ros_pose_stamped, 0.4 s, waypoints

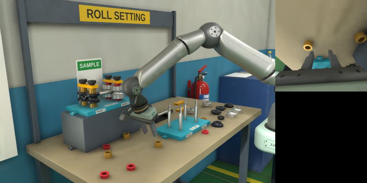R 403 -420 905, -42 0 -91, 0 -100 0, 41. Base. Camera 1135 193 1272, -72 -66 -20, -67 74 -3
pose: {position: {x: 0.4026, y: -0.4200, z: 0.9045}, orientation: {x: 0.976, y: 0.002, z: -0.216, w: 0.001}}
gripper: {position: 0.0410}
base: {forward: 0.0000, left: 0.0000, turn_left: 0.000}

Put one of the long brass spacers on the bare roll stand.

pose: {position: {x: 0.4039, y: -0.4101, z: 0.9135}, orientation: {x: 0.976, y: 0.002, z: -0.216, w: 0.000}}
base: {forward: -0.0001, left: 0.0000, turn_left: 0.000}
